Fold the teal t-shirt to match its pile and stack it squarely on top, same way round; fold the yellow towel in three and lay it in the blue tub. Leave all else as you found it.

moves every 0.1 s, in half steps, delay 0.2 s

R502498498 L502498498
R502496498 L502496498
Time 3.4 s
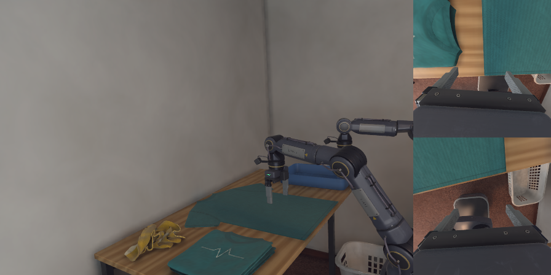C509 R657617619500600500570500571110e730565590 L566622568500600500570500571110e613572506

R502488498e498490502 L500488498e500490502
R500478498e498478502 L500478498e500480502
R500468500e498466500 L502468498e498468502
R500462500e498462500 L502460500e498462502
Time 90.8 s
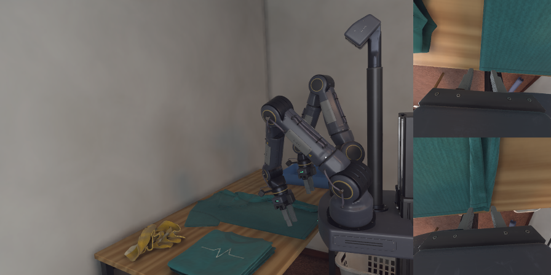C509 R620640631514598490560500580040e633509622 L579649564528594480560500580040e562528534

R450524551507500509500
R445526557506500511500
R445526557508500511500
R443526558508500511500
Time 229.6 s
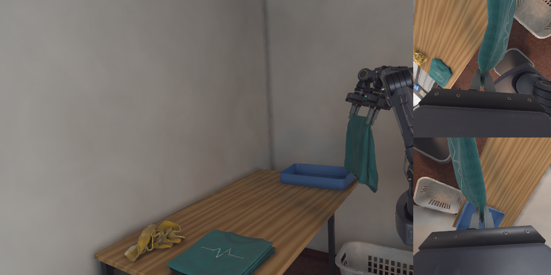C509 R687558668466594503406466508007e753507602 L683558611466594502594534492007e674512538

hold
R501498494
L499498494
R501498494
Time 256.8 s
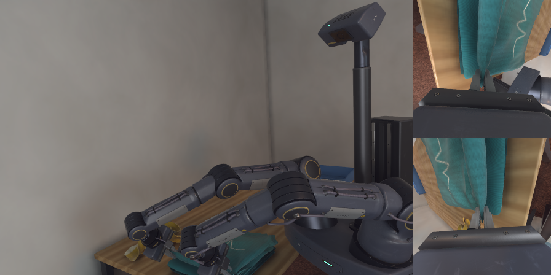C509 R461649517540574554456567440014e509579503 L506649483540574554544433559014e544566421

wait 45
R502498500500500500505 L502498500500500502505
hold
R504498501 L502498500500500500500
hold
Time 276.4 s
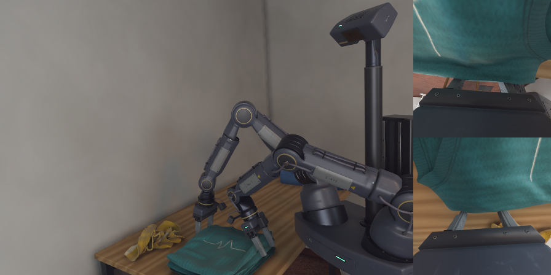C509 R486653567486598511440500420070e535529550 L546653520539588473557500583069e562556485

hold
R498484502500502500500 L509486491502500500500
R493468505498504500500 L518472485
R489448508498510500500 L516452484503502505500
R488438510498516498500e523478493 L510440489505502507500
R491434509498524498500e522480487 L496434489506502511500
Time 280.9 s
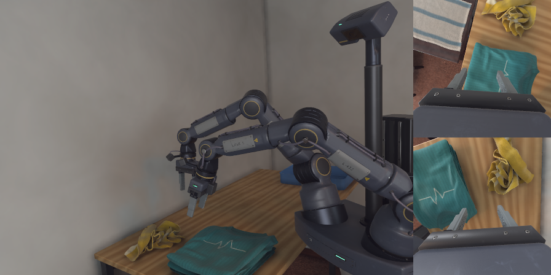C509 R473608570494600494431500573070e543518543 L483605507469594516545499589069e566533457

Re482476499 Le490474503
Re480474499 Le488474502
Re480476499 Le488474502
Re482478499 Le490476503
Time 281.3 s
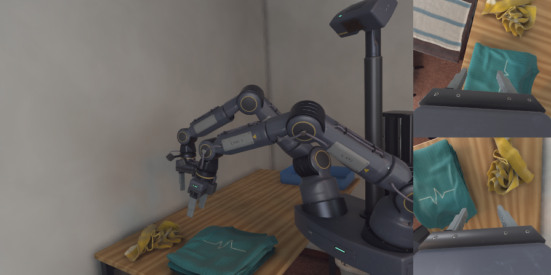C509 R473608570494600494431500573070e540513543 L483606507469594516545499589069e564527458

Re484480500 Le490480503
R504496499e486484500 L504498499e492484503
Re488488500 Le494488501
hold
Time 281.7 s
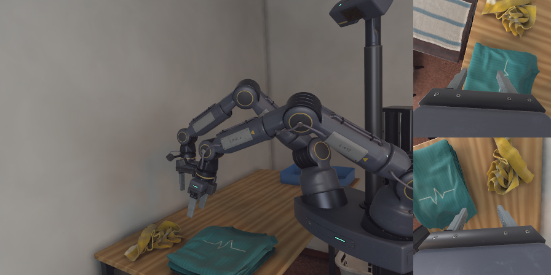C509 R473608570494600494431500573070e537508543 L483606507469594516545499589069e563522458

R502496500
hold
hold
R502496498
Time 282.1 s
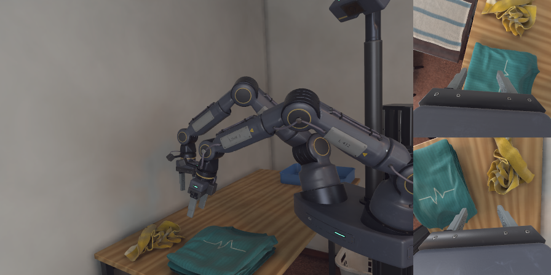C509 R474608570494600494431500573070e536508543 L483606507469594516545499589069e562521458

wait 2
R503496496 L503496496
R501496494500498500500 L503498494 B500500498
R501498492 L505498493500498500500 B501500497
R501498492500498500500 L505498493 B501500496
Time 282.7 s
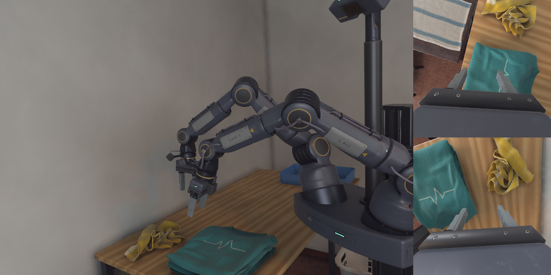C509 R473608570494600494431500572070e537507543 L483605507469594516545499589069e562521458

R500498488500498500500 L506498489500498500500 B501500495
R500498486 L506498485500498500500 B501500493
R501498482500498500500 L506496485500496500500 B502500492
R499498482500496500500 L505498482500496500500 B503500491
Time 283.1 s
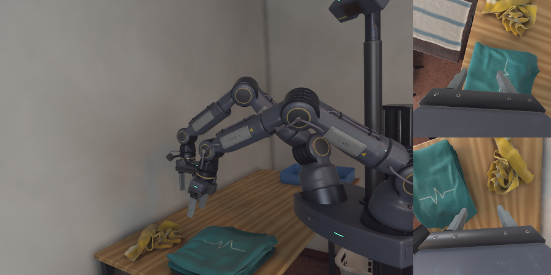C509 R473608570494600494431500572070e537508543 L483606507469594516545499589069e562520458

R497498479500494500500 L507500481500496500500 B503499490
R498498475 L507498477500496500500 B503499489
R498498473500496500500 L507496477500496500500 B502500488
R498496471500494500500 L508498473500494500500 B503500487
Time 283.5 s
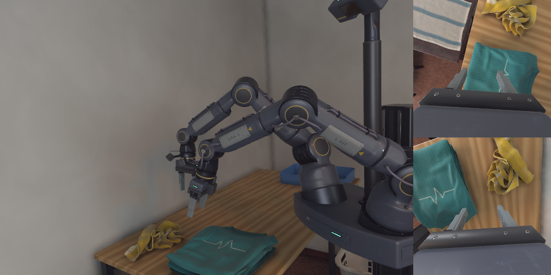C509 R473608570494600494431501572070e537508544 L483606507469594516545499589069e560519457

R496496469500494500500 L510498471500494500500 B503500486
R494498469500494500500 L508498471500494500500 B504499485
R495500467500494500500 L509498469500494500500 B504499484
R495496465500494502500 L511498467500492500500 B504499483
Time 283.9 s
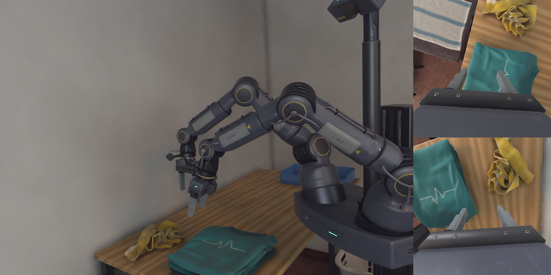C509 R473608570494600494431501572070e537508545 L483605507470594516545499589069e559516457

R495496463500492502500 L511498465500492500500 B504500482
R496496461500492500500 L511498463500492500500 B504500482
R494498459500492500500e494504475 L512498459500492500500 B505500480
R492500456500492500500 L510498459500492500500 B505499479
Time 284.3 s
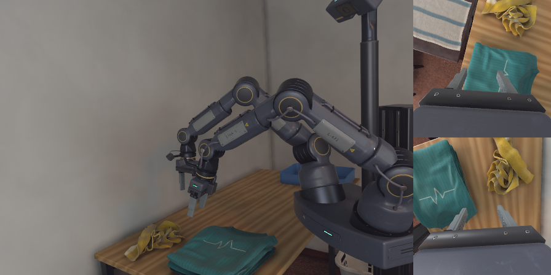C509 R474608570494600494431500572070e538507546 L483605507470594516545499589069e557513457

R493498454500492500500 L512498459500492500500 B505499478
R493498454500492500500 L512500457500492502500 B505499478
R493498452500490500500 L512498457500492500500 B505500478
R493498452500490500500 L513498455500490500500 B505500477
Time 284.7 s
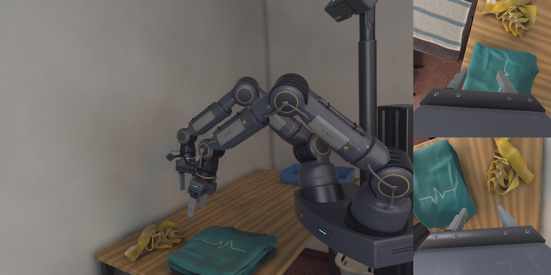C509 R473608571494600494431501573070e538508547 L483606508469594516545500589069e554510457

R491498450500490500500 L511498453500490500500 B506499477
R493496450500492502500 L513498453500490500500 B506499476
R491498450500490500500 L513498455500490500500 B506499476
R493498448500490500500 L515500452500490500500 B506500475
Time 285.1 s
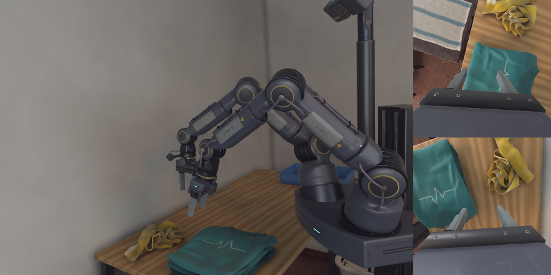C509 R473608570494600493431501572070e539508548 L483605507469594516545499589069e552506457

R491498448500490500500 L513498451500490500500 B506499475
R492498446500490500500 L513498449500490500500 B506499474
R490498446500490500500e496506469 L513498449500490500500 B506499474
R490498446500490502500e496506469 L513498451500490500500 B506500474
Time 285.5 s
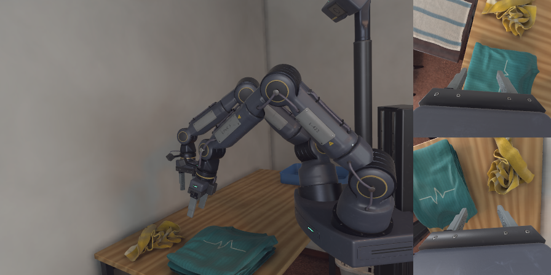C509 R473608570494600494431501572070e539508550 L483605507469594516545499589069e549503457

R490498446500490500500 L513498449500490500500 B506499474
R492498446500490500500 L514498447500490500500 B506499473
R492498446500488500500 L513500449500490500500 B506499473
R492498446500490500500 L513500451500490500500 B506500474
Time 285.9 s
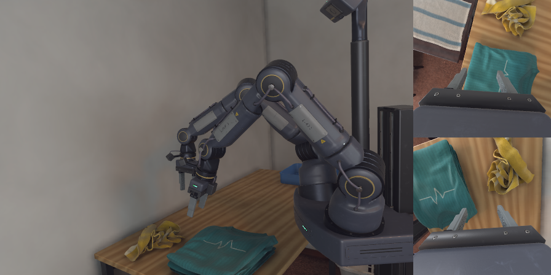C509 R474608571494600494431501573070e540509550 L483605507469594517545499589069e547500458

R490498444500490500500 L515498450500488500500 B507499474
R490498446500490500500 L515498450500488500500 B507499473
R489498448500488502500 L513498451498490500500 B506499473
R491498448500490502500 L513500451498490500500 B506500474
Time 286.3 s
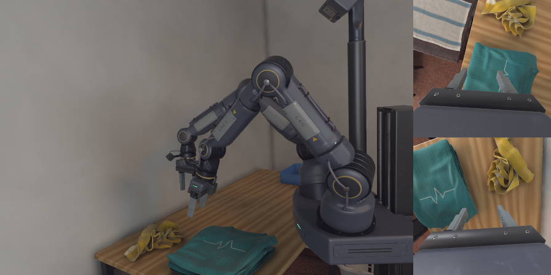C509 R473608570494600494431501573070e541509551 L483605507469594516545499589069e544497459

R492498446500490500500e496508471 L513498451500490500500 B506499475
R491498448500490500500e494510471 L513498451500490500500 B506499475
R491500450500490500500 L511498453500490500500 B506499475
R491498452500490500500 L513498455500490500500 B506500475
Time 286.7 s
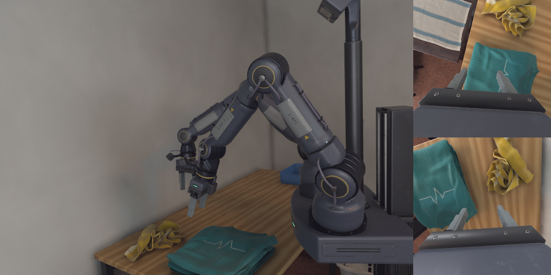C509 R473608571494600494431500572070e542510552 L483605508469594516545499589069e542495460

R491498450500490500500 L513500455500490500500 B505499476
R493498452500490500500 L513500455500490500500 B505499476
R493498454500492500500 L514498458500492500500 B505499477
R492498456500492500500 L512498457500492500500 B506500478
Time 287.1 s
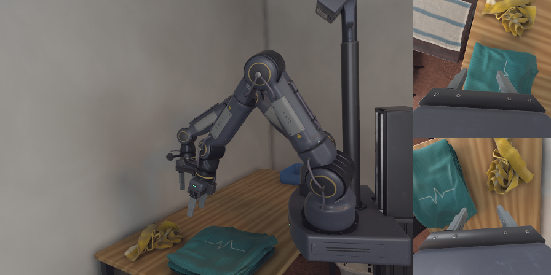C509 R474608571494600494431500572070e543511553 L483606508469594516545499589069e540493462

R493500454500492500500 L510500459500492500500 B505500479
R492498456500492502500 L510500461500492500500 B505500479
R494498459500492502500 L509498463498492500500 B505499479
R493498463500492500500 L511498463498492500500 B505499480
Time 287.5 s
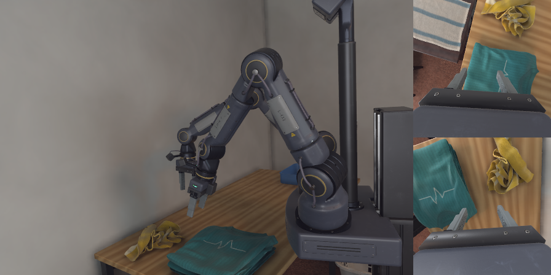C509 R473608571494600494431500573070e543512553 L483606508470594517546499589069e538491462

R493500463500492500500 L511498465500492500500 B504499481
R495500465500492500500e495508479 L511498467500492500500 B504500483
R495496465500494500500 L509498467500492500500 B504500483
R492498469500494500500 L508500471500494500500 B504500484
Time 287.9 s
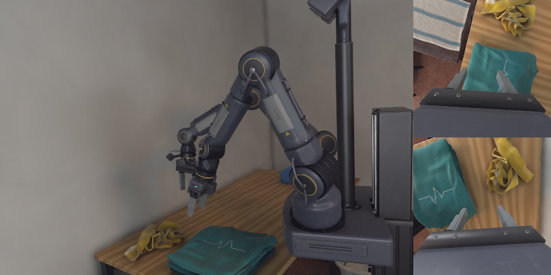C509 R474608571494600494431500573070e544512554 L483605508470594516545499589069e537490464

R494500471500494500500 L508500473500494500500 B504499485
R498500473500494500500 L510498475500494500500 B503499486
R498498475498494500500 L507498479 B503499487
R497496477 L507498479500496502500 B503500488
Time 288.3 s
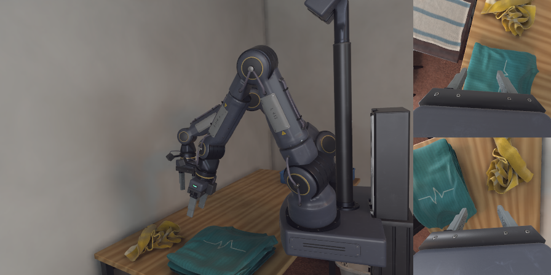C509 R474608571494600494431500573070e544513554 L483605508470594517545499589069e536489464

R497498479500496502500 L505500479500496500500 B503500490
R497500479 L505498482500496500500 B502500491
R499500482500496500500 L506498485500496500500 B502500492
R500498486 L508498487 B502500492
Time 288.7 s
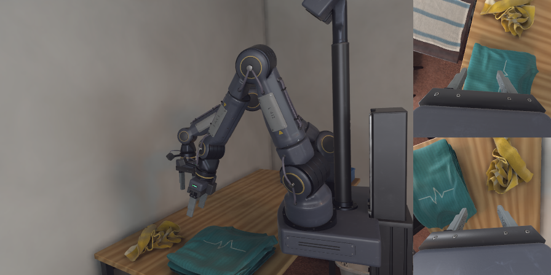C509 R473608571494600494432500573070e545513555 L482605508470594517546499589069e535489465

R499498490500498500500 L506500489500498500500 B501500493
R499498490500498500500 L503498492500498500500 B501500495
R501498492 L503498494 B501500496
R501498494 L503498496
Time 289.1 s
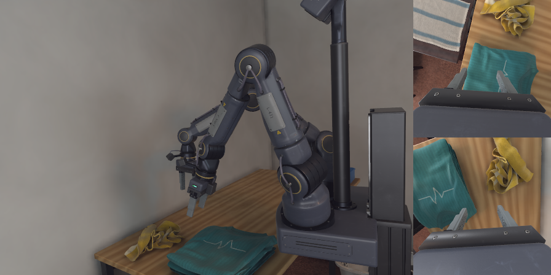C509 R474608571494600494432500573070e545514555 L483605508470594517546499589069e535488465

L502500498
L504498499
hold
hold
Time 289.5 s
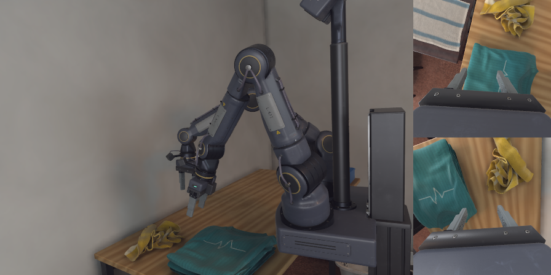C509 R473608571494600494432500573070e545514555 L482606508470594517546499589069e535488465

hold
B504500500
B515500500
B531500500
B545500500
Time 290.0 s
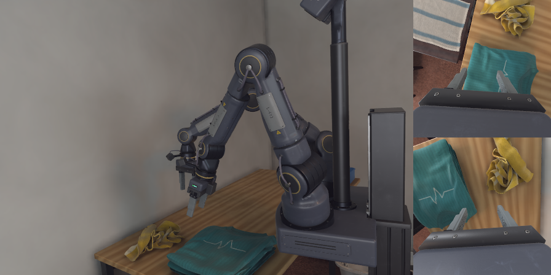C509 R473607571494600494432500573070e543514556 L482605508470594517546499589069e533488466

B554500500
B553500500
B548500500
B535500500
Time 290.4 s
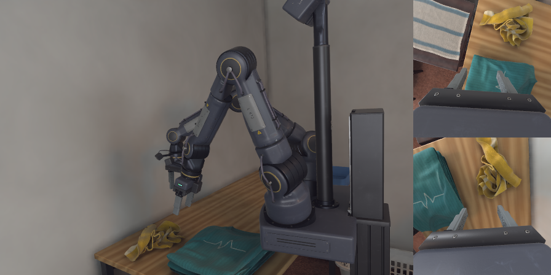C509 R456608580494600494432501573070e524514566 L465606517470594517546499589069e515488475

B520500500
hold
R506498499
hold
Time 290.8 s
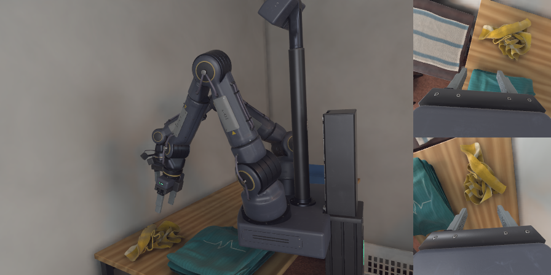C509 R444608586494600494432501573070e516513570 L453606523470594517546499589069e507488479

hold
hold
hold
hold
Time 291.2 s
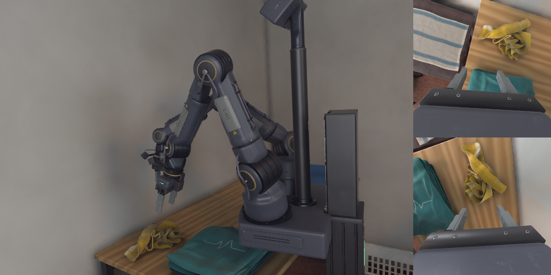C509 R445608586494600494432500573070e516514570 L454605523470594517546499589069e506488479

R504498501500502500475 L502498500500500500481
R503502505496506499500 L495502503498504500500
R501506510492512497500 L489506506498508498500
R500510516488520496500 L480508509497512495500
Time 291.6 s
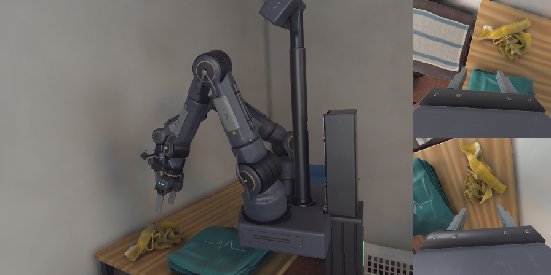C509 R445608586494600493433501574070e516514570 L453606523470594517547499588069e506489480

R501512520485528494500 L472512510495516495500
R501514520483530493500 L470514514495518495500
R501516522483530493500 L472514514495516495500
R501516520483530493500 L472514512495516495500
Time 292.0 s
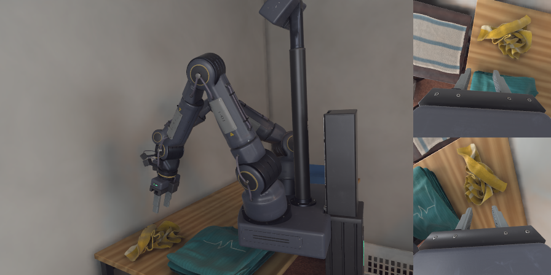C509 R445610589496599485445510583045e513517576 L449608525474595517555500584050e499492481

R499516520483530493500 L472516510495518495500
R499516518485530494500 L474516510495518495500
R497518518485530494500 L474516510495516495500
R498518516483530493500 L476518511495516495500
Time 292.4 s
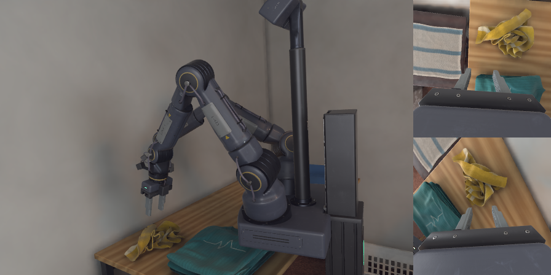C509 R444614593497597474465523591045e511522583 L442612527480597516565501576050e491496482

R497520518483532493500 L476520513495518495500
R495518518482532495500 L478520513495518495500
R496518516482530495500 L478518509495518495500
R494520513483530493500e490530525 L478520509495518495500
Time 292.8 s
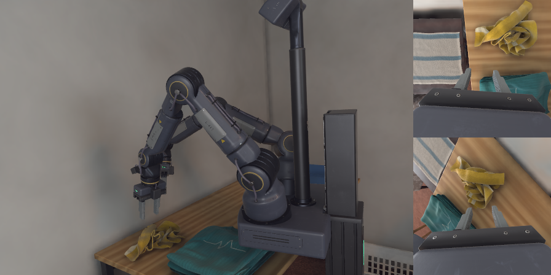C509 R443618597495593464487535593045e509526589 L437616530486598514574501568050e483501484

R494520513483530493500e491530521 L478520509495518495500
R492522513482530497500 L480522511495516495500
R490524515481530503500 L478524513494516497500
R488526514481530507500 L478528513494516497500
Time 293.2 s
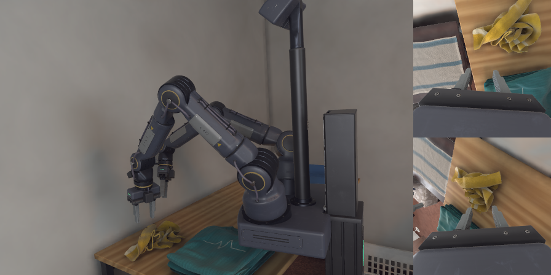C509 R441622600490589455509546588045e508532595 L432620531492599512582500558050e477507486

R488528514480530509500 L478530511494516497500
R488530514480530509500 L478532511494514497500
R488530514480528509500 L480532513496514499500
R486532514480528509500 L480534511496516499500
